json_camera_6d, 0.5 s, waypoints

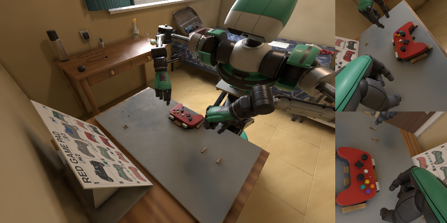R -4 -59 742, 2 75 66, 16 65 -74, 25, tips 15 19 124, 15 74 126, 6 44 75, -10 40 66, -21 39 60. L 183 67 590, 2 74 67, 83 36 -43, 17, tips 15 -25 124, 16 -70 125, 6 -44 74, -10 -41 66, -21 -40 60. Base. Camera 564, -2 -74 -67
{"right": {"position": [-0.004, -0.059, 0.742], "rotation": [0.987, -0.119, 0.107, 0.159, 0.654, -0.740], "gripper": 0.025, "thumb": [0.015, 0.019, 0.124], "index": [0.015, 0.074, 0.126], "middle": [0.006, 0.044, 0.075], "ring": [-0.010, 0.040, 0.066], "little": [-0.021, 0.039, 0.060]}, "left": {"position": [0.183, 0.067, 0.590], "rotation": [0.559, -0.561, 0.610, 0.829, 0.362, -0.427], "gripper": 0.017, "thumb": [0.015, -0.025, 0.124], "index": [0.016, -0.070, 0.125], "middle": [0.006, -0.044, 0.074], "ring": [-0.010, -0.041, 0.066], "little": [-0.021, -0.040, 0.060]}, "base": [0.000, 0.000, 0.000]}

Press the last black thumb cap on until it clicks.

{"right": {"position": [-0.076, -0.094, 0.777], "rotation": [0.817, -0.396, 0.419, 0.576, 0.534, -0.619], "gripper": 0.024, "thumb": [0.014, 0.019, 0.125], "index": [0.015, 0.073, 0.126], "middle": [0.007, 0.044, 0.075], "ring": [-0.010, 0.040, 0.066], "little": [-0.021, 0.039, 0.060]}, "left": {"position": [0.184, 0.068, 0.589], "rotation": [0.559, -0.561, 0.610, 0.829, 0.361, -0.428], "gripper": 0.018, "thumb": [0.015, -0.025, 0.124], "index": [0.015, -0.070, 0.125], "middle": [0.006, -0.044, 0.074], "ring": [-0.010, -0.041, 0.066], "little": [-0.021, -0.040, 0.060]}, "base": [-0.001, 0.001, 0.000]}
